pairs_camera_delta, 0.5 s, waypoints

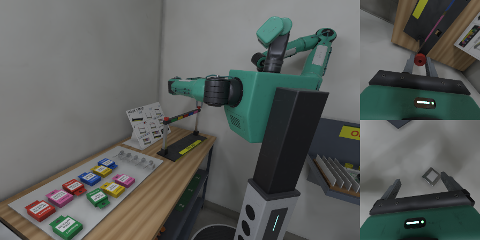R 607 -263 1140, 64 46 62, -73 62 29, 110. L 164 -116 1451, -7 95 32, -98 -13 15, 30. Base. Camera 608, 9 -95 -31

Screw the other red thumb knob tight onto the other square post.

R: position x=+0 y=+0 z=+0 rotation rx=+0.1 ry=+0.0 rz=-0.1 | L: position x=-1 y=+0 z=+1 rotation rx=-4.5 ry=+55.7 rz=+19.0 grip=-4 | base forward=+0 left=+0 turn_left=+0.0
